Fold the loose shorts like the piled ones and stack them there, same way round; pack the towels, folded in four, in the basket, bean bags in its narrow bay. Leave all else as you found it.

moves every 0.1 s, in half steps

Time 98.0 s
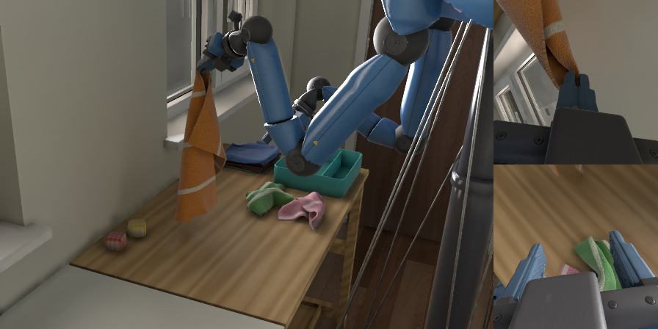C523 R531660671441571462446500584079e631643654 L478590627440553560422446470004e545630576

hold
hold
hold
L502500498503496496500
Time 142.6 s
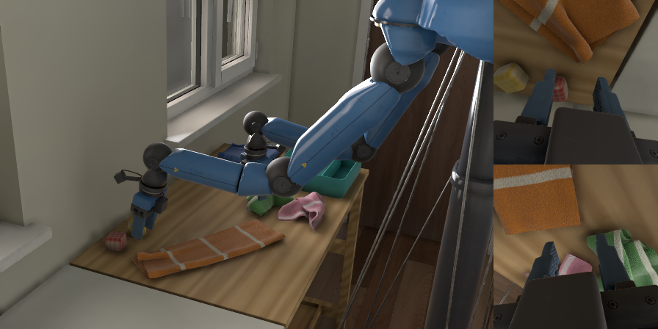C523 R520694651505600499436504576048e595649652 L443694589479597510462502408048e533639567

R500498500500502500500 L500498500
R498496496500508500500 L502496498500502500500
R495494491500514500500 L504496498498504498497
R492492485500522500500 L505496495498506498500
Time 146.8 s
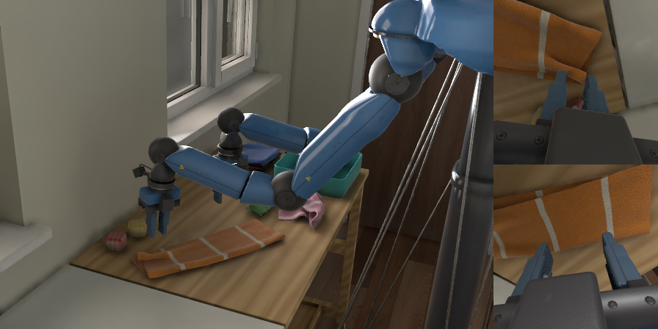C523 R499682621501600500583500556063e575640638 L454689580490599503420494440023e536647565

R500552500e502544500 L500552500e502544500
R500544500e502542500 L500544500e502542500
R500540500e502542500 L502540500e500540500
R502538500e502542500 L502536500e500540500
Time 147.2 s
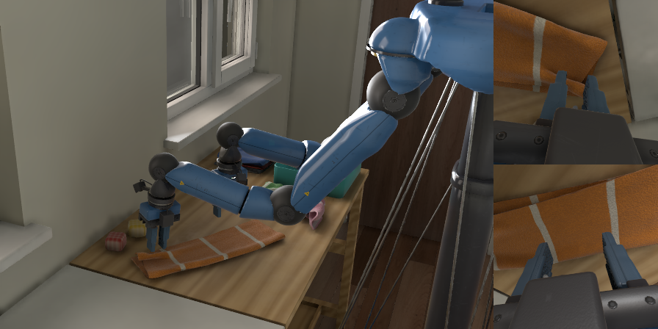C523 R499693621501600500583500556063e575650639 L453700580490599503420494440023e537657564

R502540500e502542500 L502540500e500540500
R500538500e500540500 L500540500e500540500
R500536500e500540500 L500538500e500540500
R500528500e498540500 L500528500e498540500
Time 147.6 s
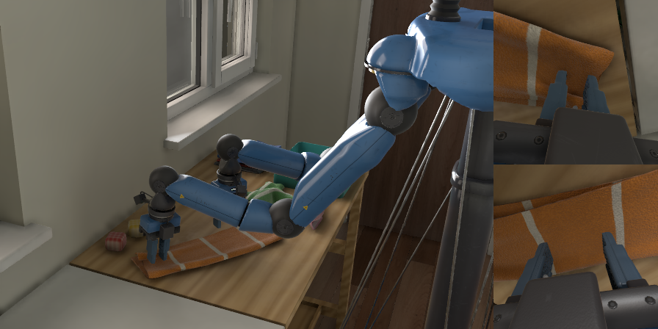C523 R499702621501600500583500556063e575659639 L454710580490599503420494440023e537666564

R500516500e498528500 L500514500e498528500
hold
hold
L502500500
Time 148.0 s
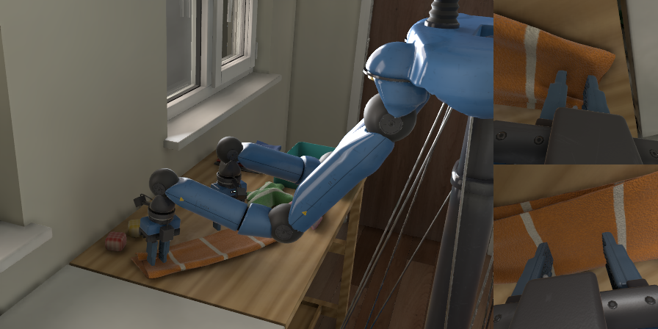C523 R499703621501600500583500556063e575662638 L453710580490599503420494440023e536669565

hold
hold
L500506502
L499514504
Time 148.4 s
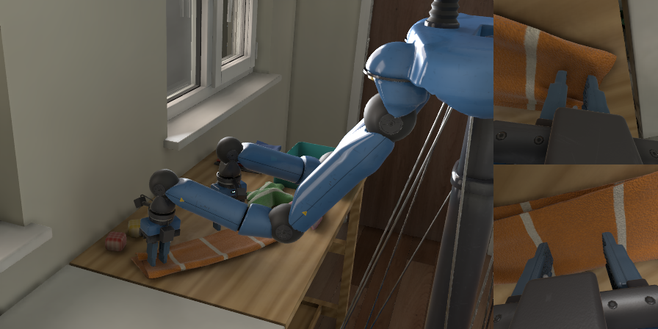C523 R499703621501600500583500556063e575662638 L454712580490599503420494440023e536669565

L495516507
L490512513
L484506520
L479502525498500502497
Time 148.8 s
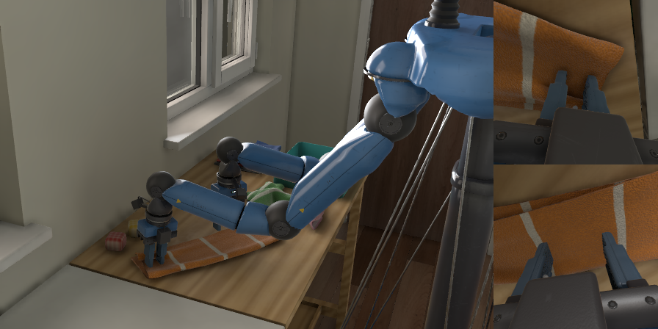C523 R499703621501600500583500556063e575662638 L451714584490599503420494440023e534668566

L479502529
L477500529500500500500
L477500527
L477500527
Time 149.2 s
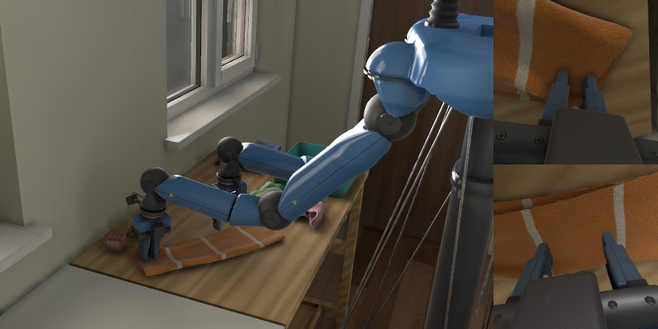C523 R499703621501600500583500556063e575662638 L446714590490599502420494440020e529663569

L479500527
L479500527
L479500527
L477498527500500502500
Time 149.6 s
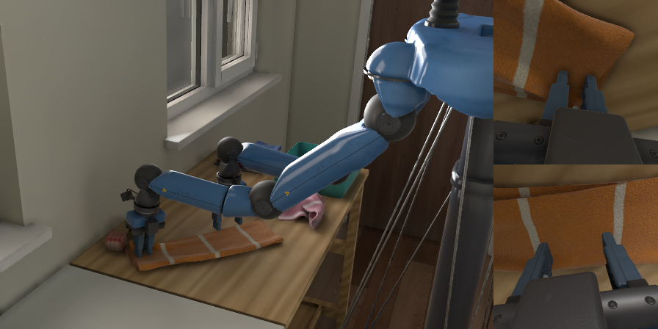C523 R499703621501600500583500556063e575662638 L441715596490599502420493440020e524658573

L477496527503500506500
L475494527503500508500
L480490521503500508500
L491484509
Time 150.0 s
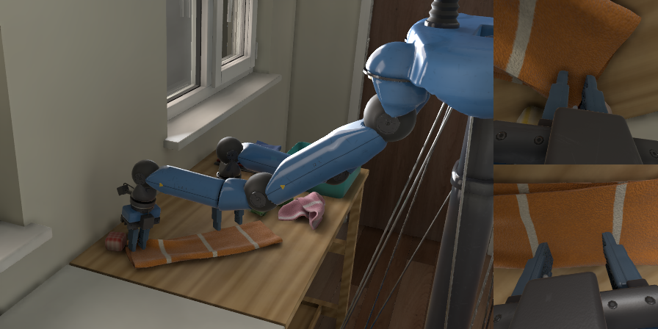C523 R499704621501600500583500556063e575662638 L436713601485599504421491440020e521654575

L500480498500500502500
L499474494
L499468492
L498462488
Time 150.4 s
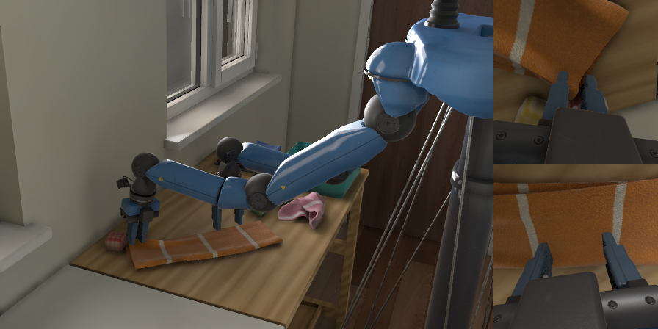C523 R499703621501600500583500556063e575662638 L436707600485599504421490440020e522654575

L498464486
L498470488
L499480492
hold
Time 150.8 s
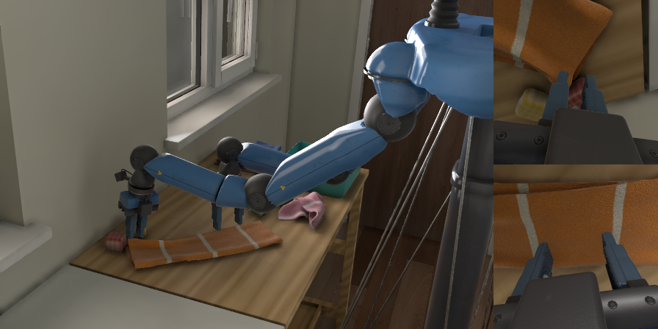C523 R499703621501600500583500556063e575662638 L436701597485599504421490440020e521654574

hold
L500498498500500500503
R498500500500502500500 L499492490498506500500
R496498497 L500486482496514501506
R491498495500502502500 L500478470496522501500
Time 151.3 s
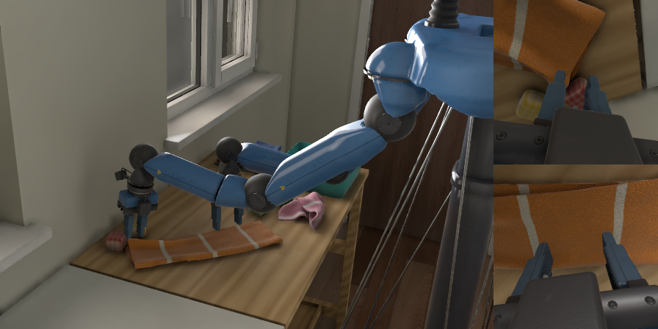C523 R499704621501600500583499555063e574662638 L435700595485599503418489444026e521654573

R487498494500504502500 L501472460494528499504
R487498494500504500500 L501472458494532499500
R487498494500504500500 L501474458494532501503
R487498494500504500500 L503478459494530501500
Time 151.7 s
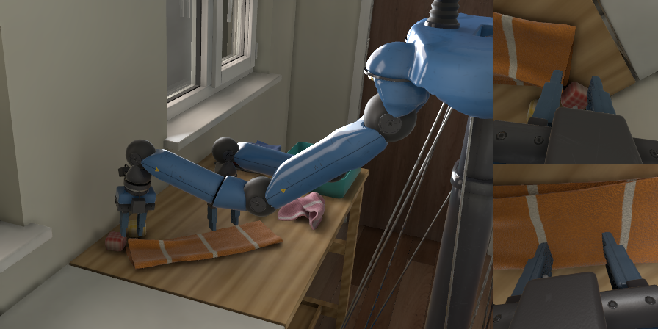C523 R496703619500600500585500553063e572660637 L436694586485599503407487465033e520654569

R487496494500504500500 L503482463492530499500
R489498493500504500500 L506488465492532499500
R487498494 L506492465494532501504
R487498494500504502500 L506494465494530501500
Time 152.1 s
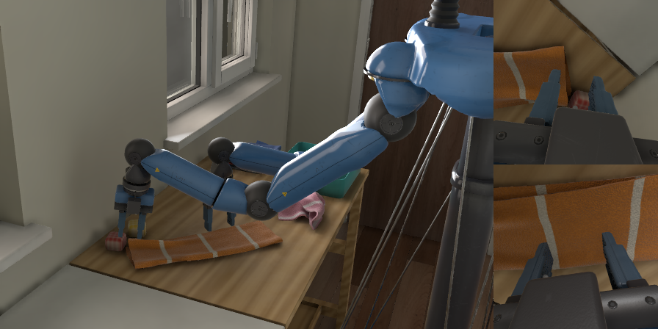C523 R493703618500600500586500550063e569657636 L436691579486599501402486486037e521656566

R487498494 L508492467494530501500
R487498494500504500500 L508494467494530501500
R487496494500504500500 L508496467496532501503
R489498493500504500500 L510496470496532501500
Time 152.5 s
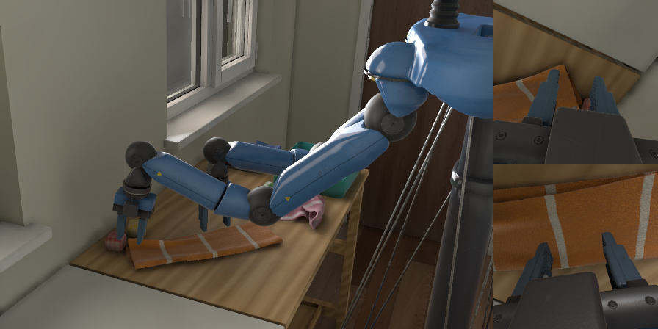C523 R490703616500600500588500548063e567654635 L438690571485599501402485513040e522657562

R487498494500504500500 L510496470494530503500
R487498494 L510496470494530503500
R487498494500504502500 L512496470494530501503
R487496494 L512496470494530501500
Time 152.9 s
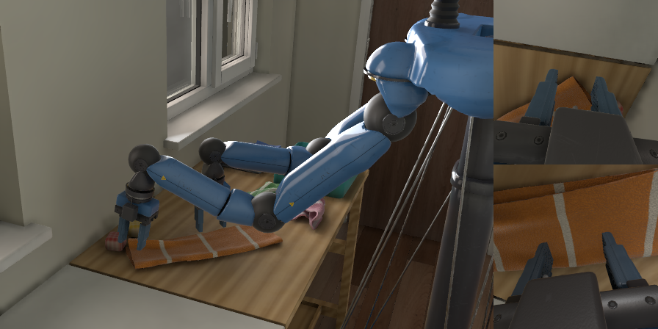C523 R487702615500600500589500545063e564650634 L441689564484599500408485536043e524660559

R487498494500504500500 L513498472494532501500
R487498494500504500500 L513500474494532501500
R489498495500504500500 L513498476494530501503
R490498497 L512498482496524501500
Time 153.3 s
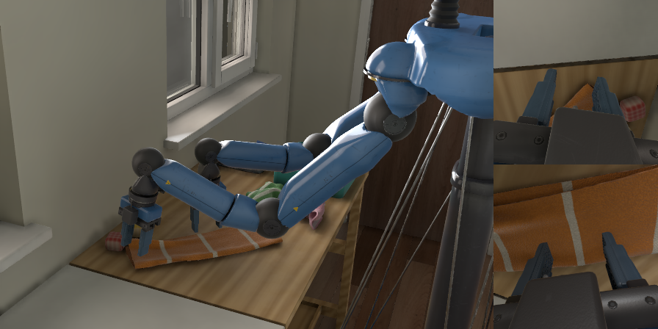C523 R485702614500600500590500543063e562646633 L443689559483599500418486556046e527662557

R492496497 L510498487498516500500
R498498498500502500500 L507500493498508500500
hold
R500500500
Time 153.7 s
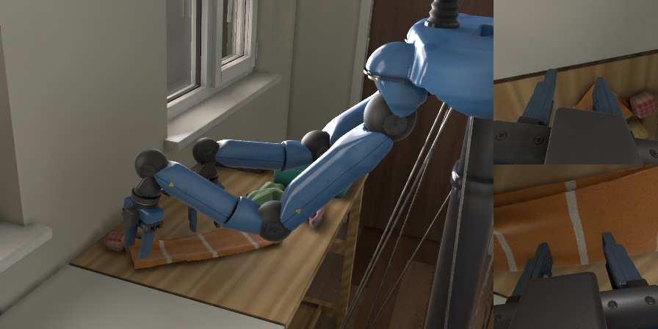C523 R483702613500600501591500541063e561645633 L445689557483598500425487565046e528664556

hold
R500500500 L500500500
R500510500e502512502 L500510500e500510500
R500526500e502528502 L500526500e500526500
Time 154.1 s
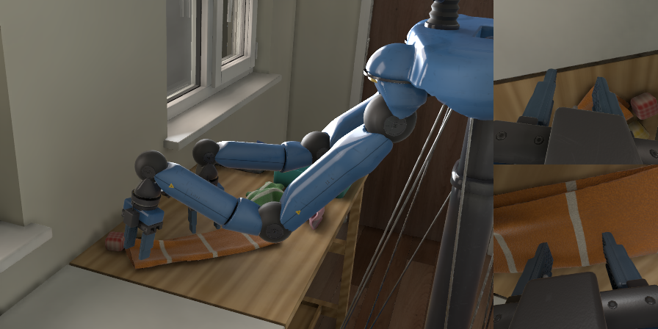C523 R483704613500600500591500541063e561645633 L445690557483598500425487564046e528664556

R500538500e502540500 L500538500e500538500
R500540500e500544500 L500540500e500542500
R500534500e500538500 L500532500e500536500
R500518500e500520500 L500516500
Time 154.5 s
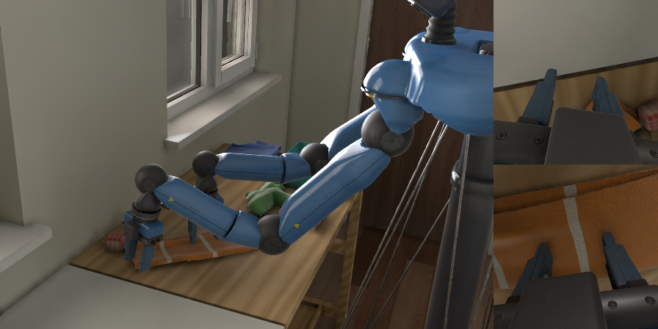C523 R483712613500600500591500541063e561654633 L445698557483598500425487564046e528673556

Re500504500
hold
hold
hold
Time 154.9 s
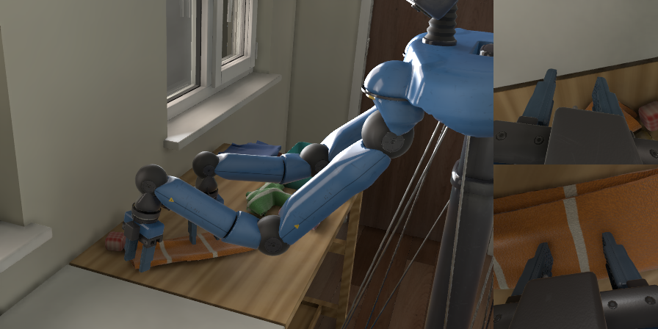C523 R483712613500600500591500541063e561655633 L445698557483598500425487564046e528673556

R502504500498498500500
R502508502
R502510502
R502510502
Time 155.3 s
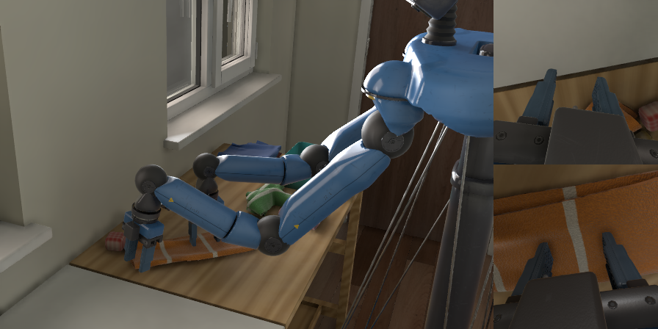C523 R483714613500600500591500542063e561655633 L445698557483598500425487564046e528673556

R504510501
R502508502
R502506500500500500497
R502504500
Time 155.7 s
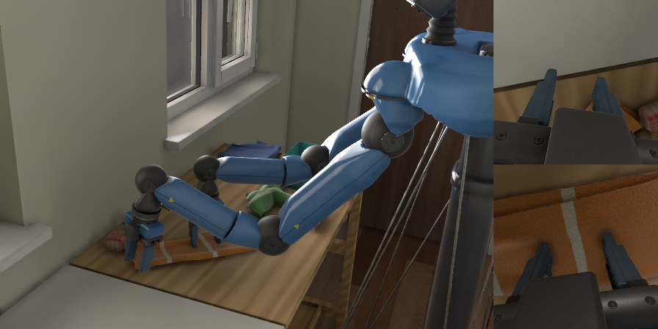C523 R484715613500600500591501542063e561656634 L445698557483598500425487564046e528673556

hold
hold
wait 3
R500506500500500500503
R500508500
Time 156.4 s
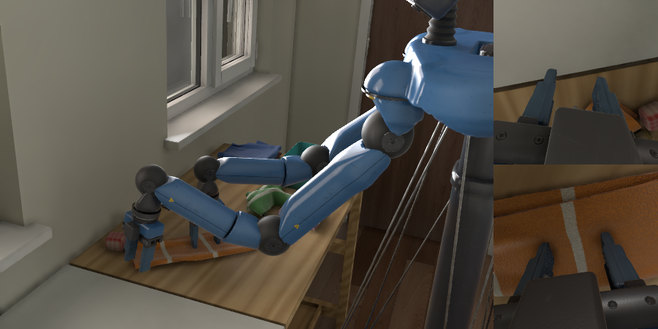C523 R484715613500600500591501542060e561656634 L445698557483598500425487564046e528673556

hold
R502508502
R502508502500500500497
hold
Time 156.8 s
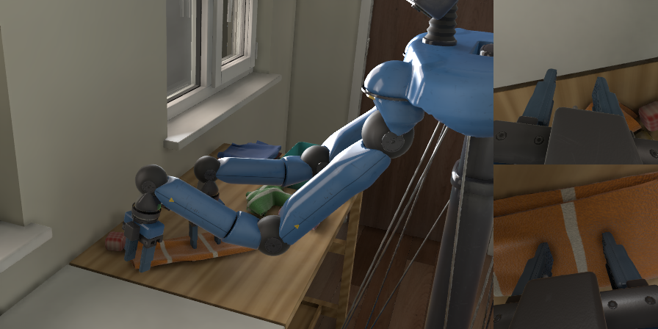C523 R484715613499600500591501542063e562656634 L445698557483598500425487564046e528673556

hold
hold
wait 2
R500508500500500498490
hold
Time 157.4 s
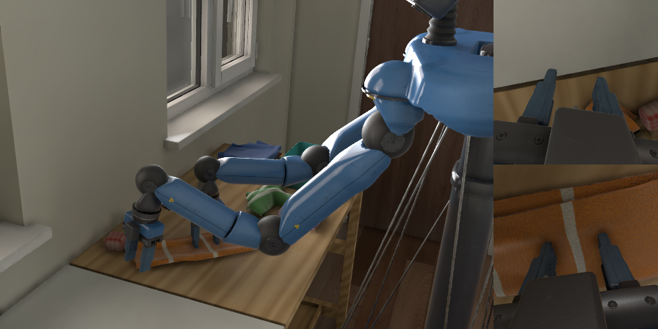C523 R484716613500600500591500542050e561656634 L445698557483598500425487564046e528673556

R502510502500500500497
hold
R502508500500500500490
R502510500
